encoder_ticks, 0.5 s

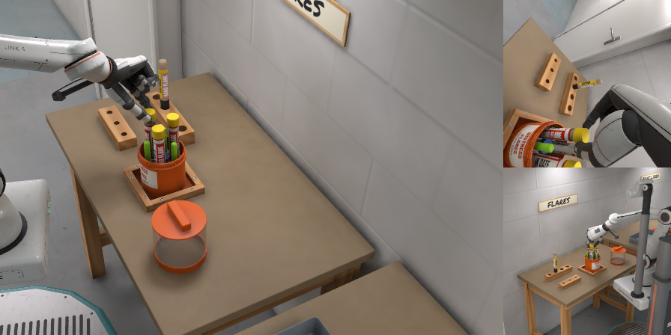R joints -21 -25 137 -131 -35 88, 458 212 236, 53 -8 -84, 14 99 -1, 15, tips 21 40 177, 22 89 179, 10 62 97, -14 59 87, -30 57 78. Torso joints 420. Camera 409 -1142 1192, 18 74 -65, 98 -20 5
1814,1759,3611,554,1655,3047,15,21,40,177,22,89,179,10,62,97,-14,59,87,-30,57,78,420

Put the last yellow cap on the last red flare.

1814,1763,3618,565,1665,3030,17,21,37,177,21,90,179,9,62,97,-14,58,87,-30,57,79,421
